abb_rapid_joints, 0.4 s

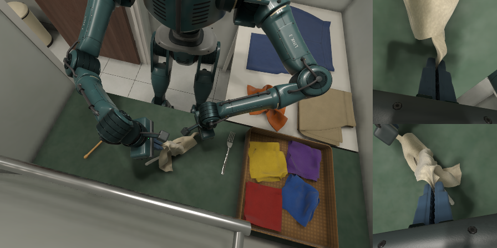R joints 63 12 -53 76 71 -96 -52, 517 0 968, -6 36 -93, 97 25 3, 3. L joints 74 40 -102 107 71 -74 6, 395 146 823, -1 0 -100, -91 -41 0, 2. Torso joints 422. Base. Camera 638 89 1530, -36 -2 -93, -17 99 5
T_ROB_R: MoveAbsJ [63.1,12.0,-52.6,76.0,71.4,-96.1,-52.2], vmax, fine, tool0;
T_ROB_R: g_MoveTo 3.0;
T_ROB_L: MoveAbsJ [73.8,39.6,-101.7,107.5,71.1,-73.5,6.5], vmax, fine, tool0;
T_ROB_L: g_MoveTo 1.7;
Set_torso [421.6];
Set_base [0.0,0.0,0.0];

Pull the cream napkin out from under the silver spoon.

T_ROB_R: MoveAbsJ [63.8,6.4,-55.1,65.8,67.8,-90.8,-56.3], vmax, fine, tool0;
T_ROB_R: g_MoveTo 4.4;
T_ROB_L: g_MoveTo 0.0;
Set_base [0.0,-0.1,0.0];
